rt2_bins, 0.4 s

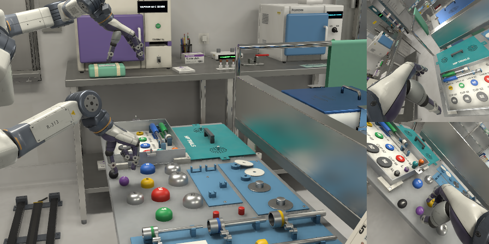R 359 -351 53, 1 0 -100, 100 0 1, 23, tips 15 21 124, 15 73 126, 6 44 74, -10 40 66, -21 40 58. L 519 31 294, 0 0 -100, -100 0 0, 96, tips 15 12 123, 21 -106 124, 4 -106 125, -13 -107 122, -28 -104 102. Base. Camera -30 -1433 526, 45 85 -29, 88 -47 -1

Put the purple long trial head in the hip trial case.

0 126 129 124 128 128 128 197 128 128 128 128 128 128 128 128 128 128 128 128 128 128 128 128 128 128 128 128 128 0 128 128 128 128 128 128 128 128 128 128 128 128 128 128 128 128 128 128
